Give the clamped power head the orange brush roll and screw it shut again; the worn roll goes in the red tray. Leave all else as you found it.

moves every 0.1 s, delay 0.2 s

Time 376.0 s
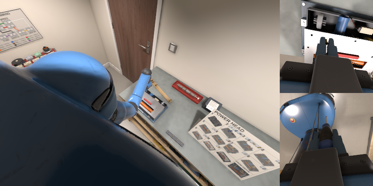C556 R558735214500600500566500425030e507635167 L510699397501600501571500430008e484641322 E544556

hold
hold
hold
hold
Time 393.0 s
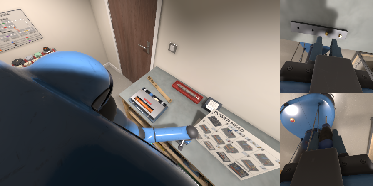C556 R558735214500600500566500425030e507635168 L575712285500600500571500429022e495650280 E544556

hold
L503511502
L504522503
L503521502
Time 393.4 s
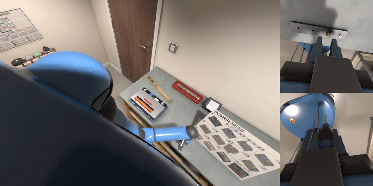C556 R559735213500600500566500425030e508635167 L575713285500600500571500429022e496650280 E544556

L501515501
L500508501
hold
hold
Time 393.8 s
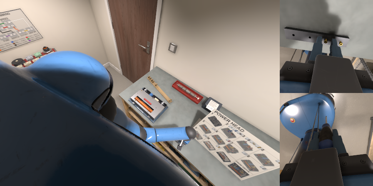C556 R559735213500600500566500425030e508635167 L576721286500600500571500429022e497649280 E544556

L500500499500499500478
hold
L500500500
hold
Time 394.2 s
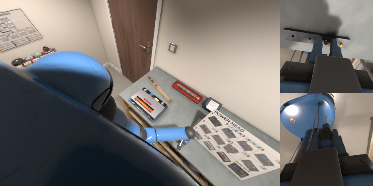C556 R559735214500600500566500425030e508635167 L576722286500600500571500430022e497649280 E544556

hold
hold
hold
L500499500
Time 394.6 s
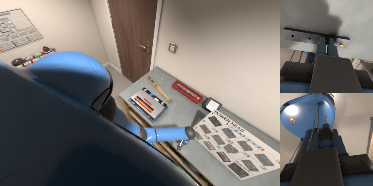C556 R559735214500600500566500425030e508635167 L576722286500600500571500430008e497649280 E544556

L500497500
L500491500
L500486500
L499480500
L499478500
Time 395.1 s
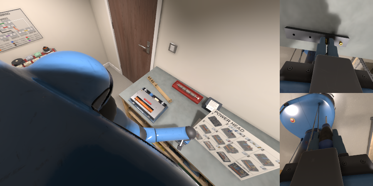C556 R559735214500600500566500425030e508635167 L576718286500600500571500430008e497649280 E544556

L500485500
L500495500
hold
hold
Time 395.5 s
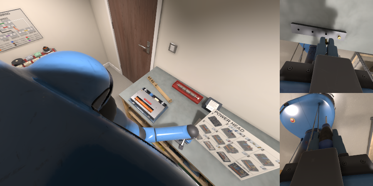C556 R559735214500600500566500425030e508635167 L576712286500600500571500430008e496649280 E544556

L499480503
L496463507
L487470518
L478485529
L471494536
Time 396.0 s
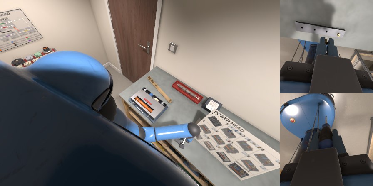C556 R558735214500600500566500425030e507635167 L575702289501600500571499430008e494650281 E544556

L467498539
L463500538
L461500536
L462499536
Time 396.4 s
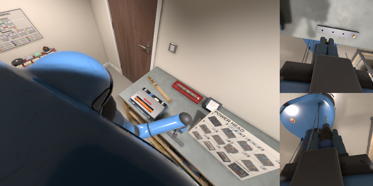C556 R559735213500600500566500425030e508635167 L562700304501600499571499430008e484652283 E544556

L463499536
L464499538
L465500540
L464500539
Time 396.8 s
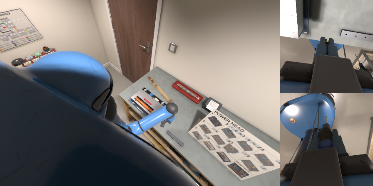C556 R559735214500600500566500425030e508635167 L545699320501600499571499430008e475653282 E544556

L463500537
L460500535
L461500530
L475500517
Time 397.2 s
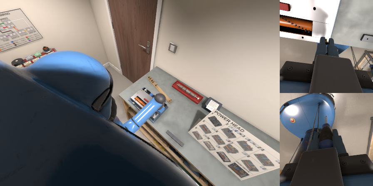C556 R559735213500600500566500425030e508635167 L529699337501600499571499430008e472653281 E544556

L491500506
hold
hold
hold
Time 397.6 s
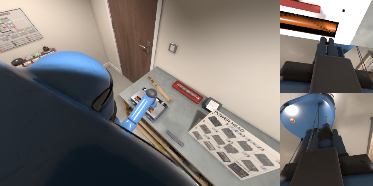C556 R559735214500600500566500425030e508635167 L520699343500600500571500430008e472653281 E544556

hold
L498504498500501500500
L496508496
L495509495
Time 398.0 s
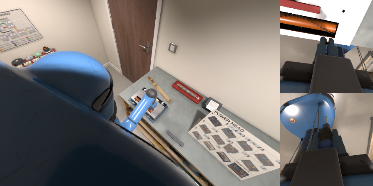C556 R559735214500600500566500425030e508635167 L520699343500600500571500430008e471653280 E544556

L495509495
L497509497
L499508499
L500505500
